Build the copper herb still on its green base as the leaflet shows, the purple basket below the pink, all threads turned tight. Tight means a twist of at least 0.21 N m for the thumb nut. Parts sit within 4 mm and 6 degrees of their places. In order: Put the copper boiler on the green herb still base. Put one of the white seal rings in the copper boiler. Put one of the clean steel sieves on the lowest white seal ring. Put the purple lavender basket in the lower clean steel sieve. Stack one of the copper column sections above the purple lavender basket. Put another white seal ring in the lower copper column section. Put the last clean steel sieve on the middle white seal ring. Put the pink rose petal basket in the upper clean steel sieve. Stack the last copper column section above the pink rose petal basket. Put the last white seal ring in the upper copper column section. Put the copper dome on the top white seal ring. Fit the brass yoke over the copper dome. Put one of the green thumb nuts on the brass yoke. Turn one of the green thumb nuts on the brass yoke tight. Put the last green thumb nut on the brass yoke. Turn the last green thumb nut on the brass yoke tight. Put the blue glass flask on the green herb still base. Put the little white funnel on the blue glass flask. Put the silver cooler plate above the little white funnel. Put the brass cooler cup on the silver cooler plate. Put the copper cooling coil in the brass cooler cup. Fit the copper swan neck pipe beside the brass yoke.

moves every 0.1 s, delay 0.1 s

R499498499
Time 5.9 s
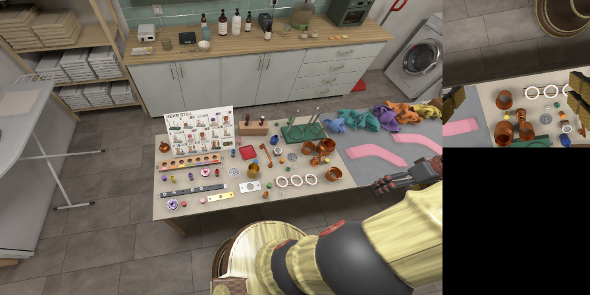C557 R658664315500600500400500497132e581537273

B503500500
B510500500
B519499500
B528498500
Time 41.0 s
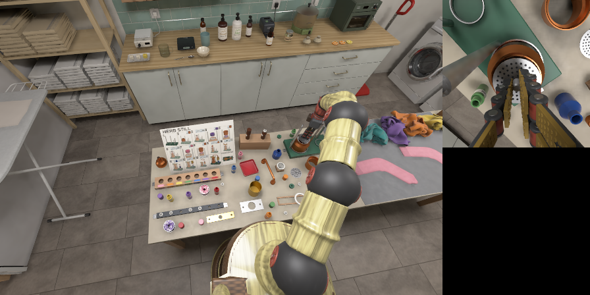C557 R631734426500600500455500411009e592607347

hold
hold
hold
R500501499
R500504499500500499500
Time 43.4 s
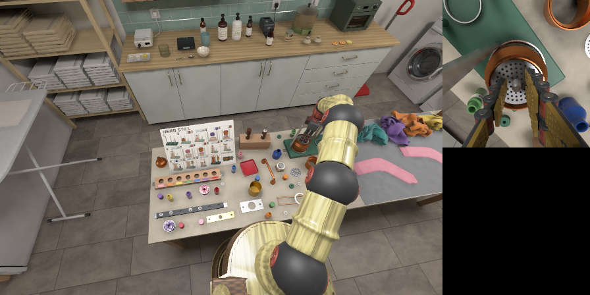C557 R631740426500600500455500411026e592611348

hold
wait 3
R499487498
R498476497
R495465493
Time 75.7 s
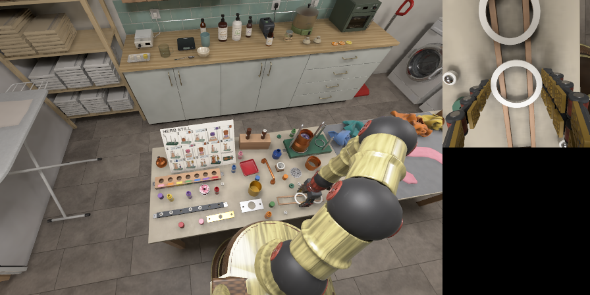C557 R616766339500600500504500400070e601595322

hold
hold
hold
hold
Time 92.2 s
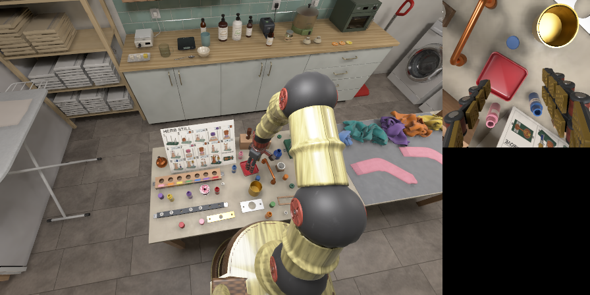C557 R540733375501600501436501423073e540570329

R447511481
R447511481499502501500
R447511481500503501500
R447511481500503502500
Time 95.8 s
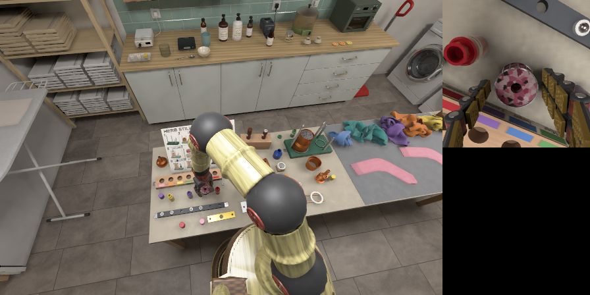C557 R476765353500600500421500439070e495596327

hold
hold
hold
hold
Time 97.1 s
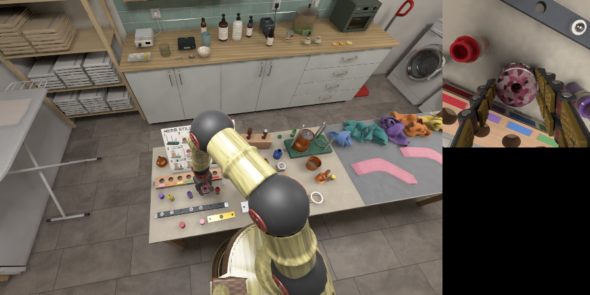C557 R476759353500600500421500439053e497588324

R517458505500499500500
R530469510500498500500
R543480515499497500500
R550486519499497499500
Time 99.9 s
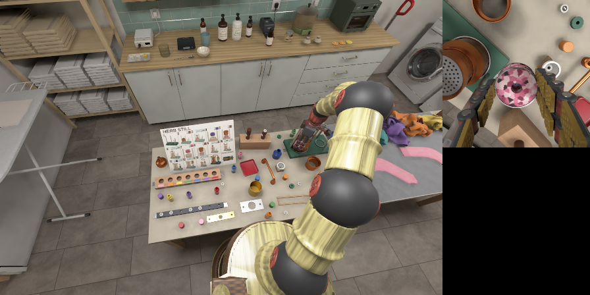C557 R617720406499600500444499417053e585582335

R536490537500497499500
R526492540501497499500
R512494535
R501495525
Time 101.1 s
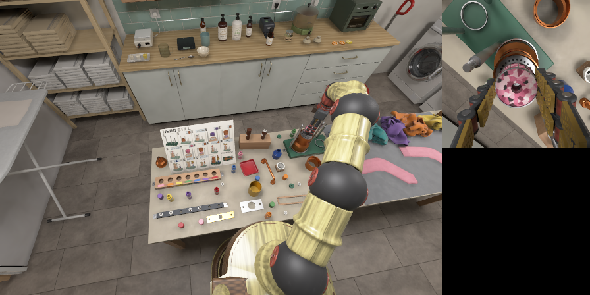C557 R631716426500600500447500415053e590596343

R497498498
hold
hold
hold
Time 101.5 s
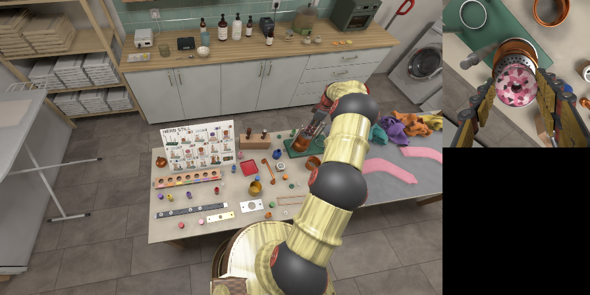C557 R631716426500600500447500415053e590596343

R500500499
R500504500
R500508499
R499510499
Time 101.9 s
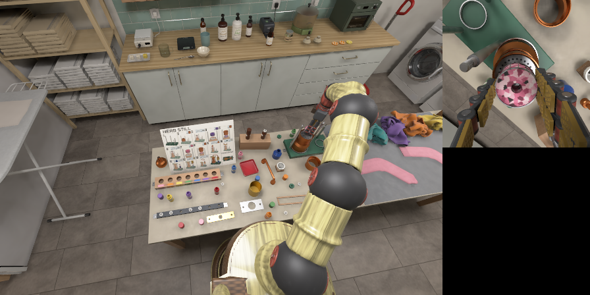C557 R631719426500600500447500415053e590598344

R499510498
R498510498
R499508499
R499506499
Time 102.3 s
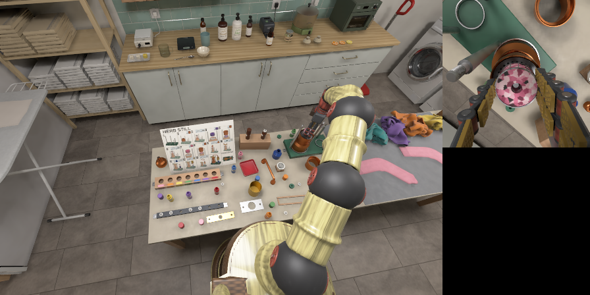C557 R631724426500600500447500415053e591601345

hold
hold
R498500498500500500515
hold
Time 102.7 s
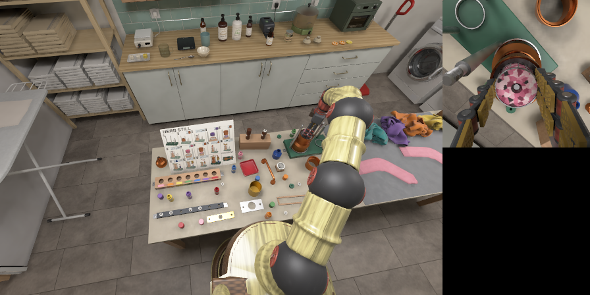C557 R631724427500600500447500415053e591601345

hold
Re503507507
hold
hold
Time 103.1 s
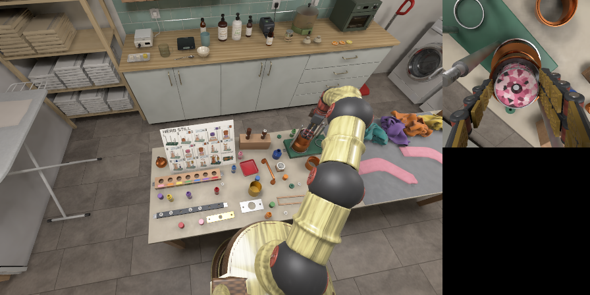C557 R631725426500600500447500415069e591601345

hold
hold
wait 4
R499497498
hold
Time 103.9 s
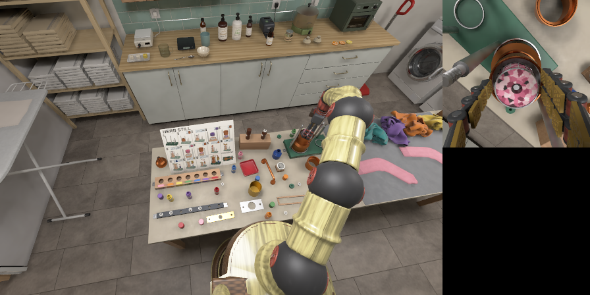C557 R631725426500600500447500415069e591601345

R499497498
hold
hold
R499488499
R499477497
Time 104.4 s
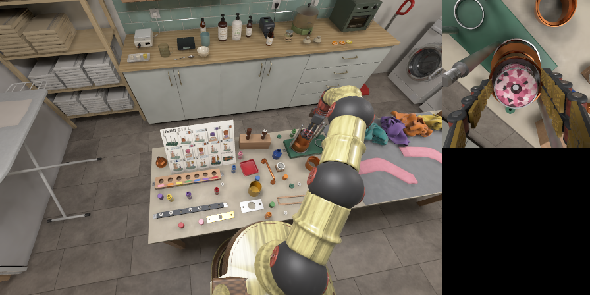C557 R631724426500600500447500415069e591600344

R500466492
R501464482500500500529
R504471469
R506483458
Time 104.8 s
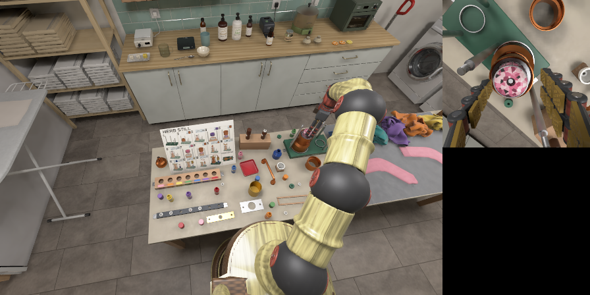C557 R632711419500600501447501415069e590587338

R506501455499499501500
R506515460499498500500
R506533467499498500500
R507543473500498500500
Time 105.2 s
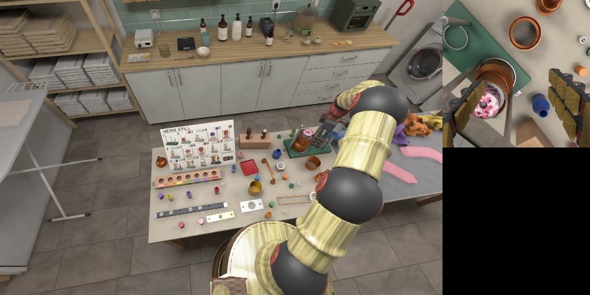C557 R635717404500600501449501414098e593582333

R509549475
R512548477500498500500
R515546480
R517542486500498499500
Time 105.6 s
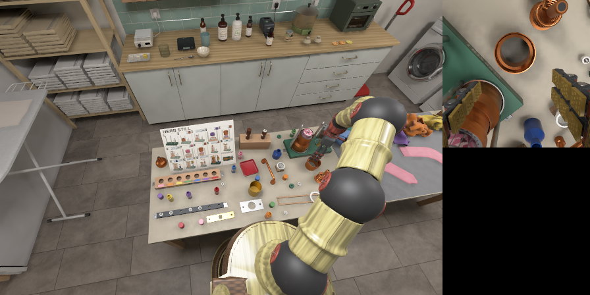C557 R640738395499600500451500413097e599593334

R515532492
R510521496
R505508499
hold
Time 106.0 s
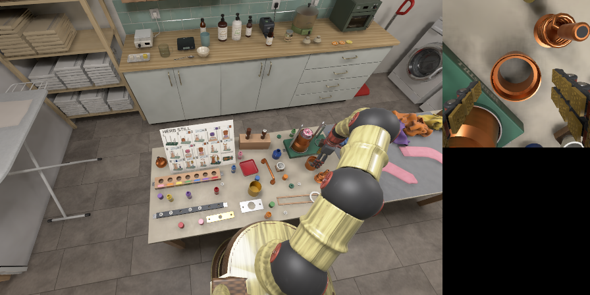C557 R645749393500600500452499412098e603602335

hold
R499498499
hold
hold
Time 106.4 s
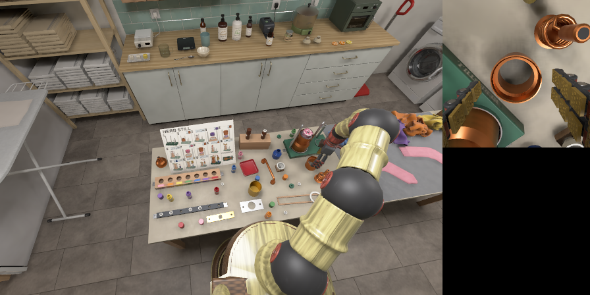C557 R645749393500600500452500412097e604602335

hold
R500498499
hold
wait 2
R497505500
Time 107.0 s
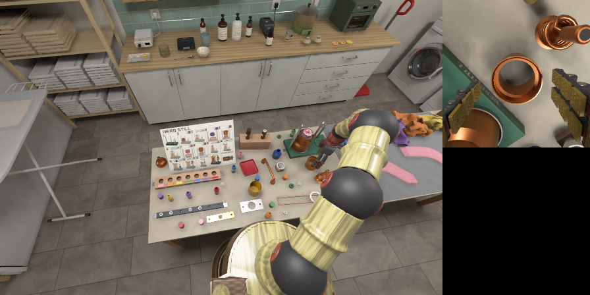C557 R646749393500600500452500412098e604602335

R496512500500499500500
R496517499
R498516499
R499512499
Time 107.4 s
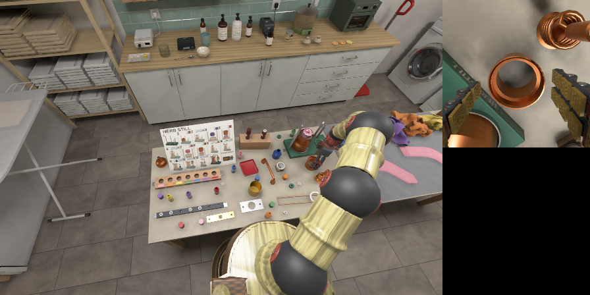C557 R645755393500600500453500412098e604607336

R499508499
R499503498
hold
hold
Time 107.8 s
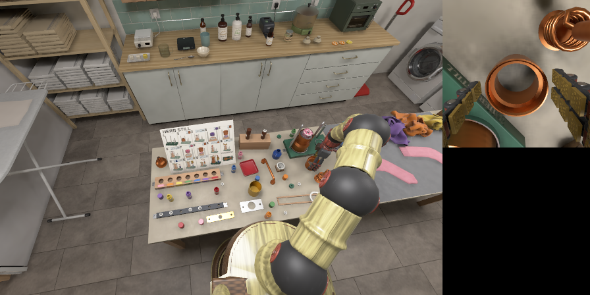C557 R645758393500600500453500412098e604610337

R499498499501500500471
hold
hold
hold
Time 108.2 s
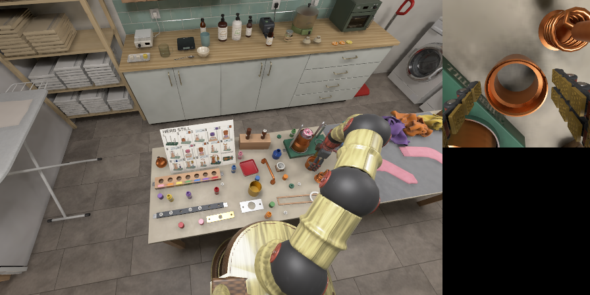C557 R645758393500600501453500412098e605609337

hold
hold
hold
hold
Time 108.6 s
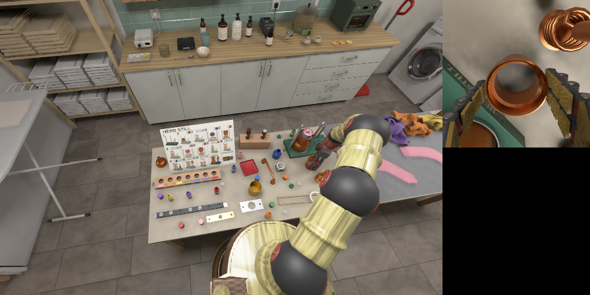C557 R645758393500600501453500412080e605609337

hold
hold
hold
hold
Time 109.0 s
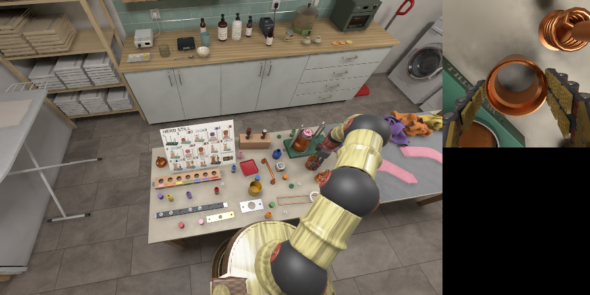C557 R645758393500600501453500412080e605609337

hold
hold
R499497499
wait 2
R499488500
R498477501
R496462504
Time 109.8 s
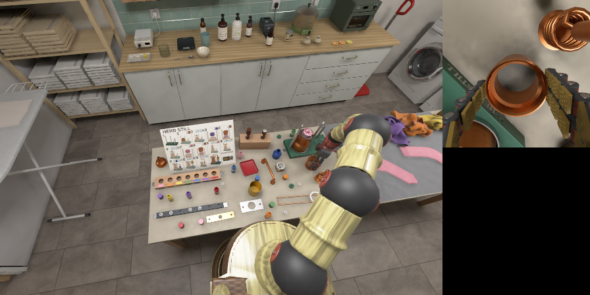C557 R644756393500600501453501412079e604606336

R493453506499500500500
R493446509
R492444510
R492444510
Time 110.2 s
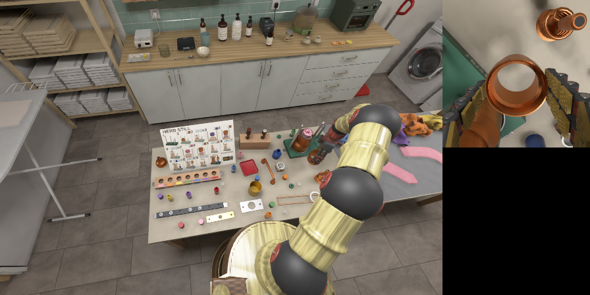C557 R642737396500600500453500412079e599592333

R492444511
R491447514500499501500
R488453520
R484465529500499500500
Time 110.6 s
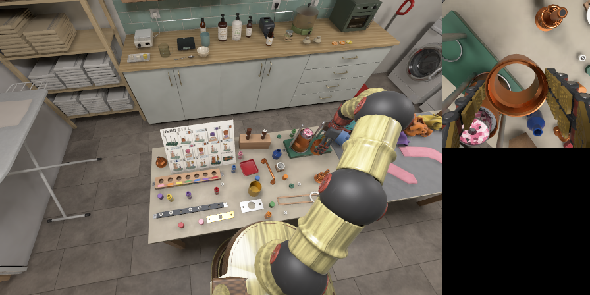C557 R639715402500600501454501411079e594581331

R481480536499499500500
R482490542
R485495543500499500500
R489496534
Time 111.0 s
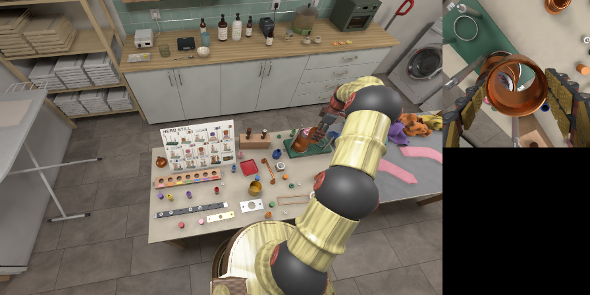C557 R633708418500600499455499411079e590587339

R494496522
R497495509
hold
R499498498501500500500
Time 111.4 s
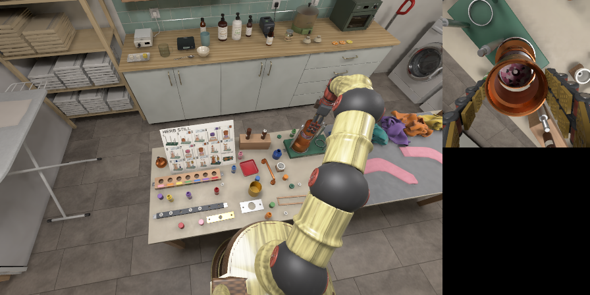C557 R631708426500600499455499411079e589590341

R499499499
hold
R499502499
R499505499
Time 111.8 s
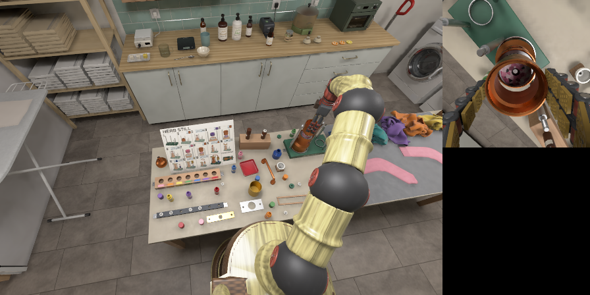C557 R631708426500600500455500411079e589591342

R499510499
R499512499
R499513499
R499512499
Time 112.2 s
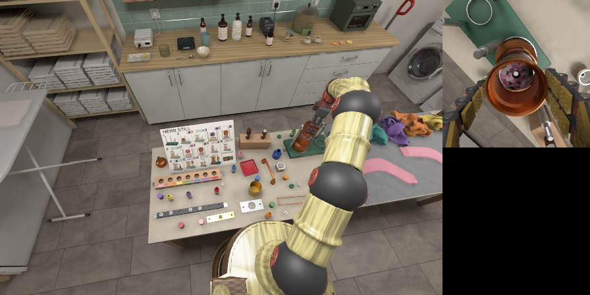C557 R631713426500600500455500411079e590594343

R499510498
R499506498
R499502499
hold
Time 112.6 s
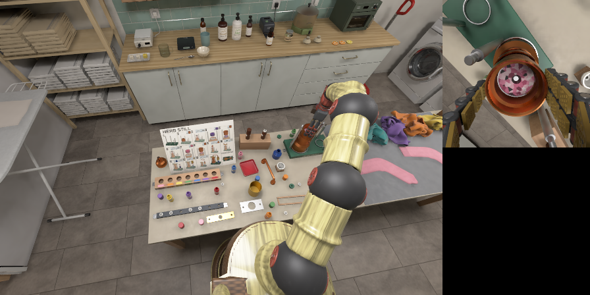C557 R631718426500600500455500411079e590596343

hold
R499500499500500500515
hold
hold
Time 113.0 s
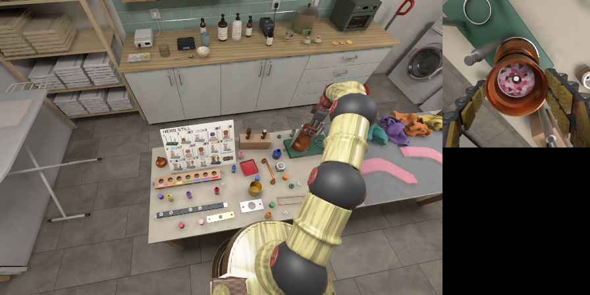C557 R631718427500600500455500411079e590597344

hold
hold
hold
hold
